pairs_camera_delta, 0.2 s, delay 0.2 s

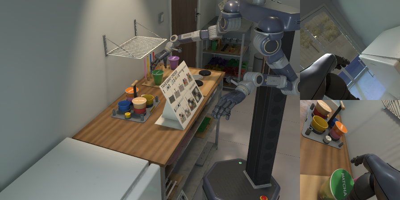R 69 -240 2229, -17 86 48, -82 15 -56, 96, tips 13 -17 121, 22 110 122, 4 112 124, -10 43 56, -22 41 51. L 320 73 1334, -34 93 15, 69 15 70, 96, tips 15 12 123, 21 -106 124, 4 -106 125, -13 -107 122, -28 -104 102. Base. Camera 1009, -5 -88 -48

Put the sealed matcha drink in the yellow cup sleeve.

R: position x=-3 y=+5 z=+9 rotation rx=+0.6 ry=+0.2 rz=+0.0 thumb thumb_x=-1 thumb_y=-1 thumb_z=+1 index index_x=+0 index_y=-1 index_z=+1 middle middle_x=+0 middle_y=+0 middle_z=+0 ring ring_x=+0 ring_y=+0 ring_z=+0 little little_x=+0 little_y=+0 little_z=+0 | L: position x=+0 y=+0 z=+0 rotation rx=+0.1 ry=+0.0 rz=+0.0 | base forward=+0 left=+0 turn_left=+0.0
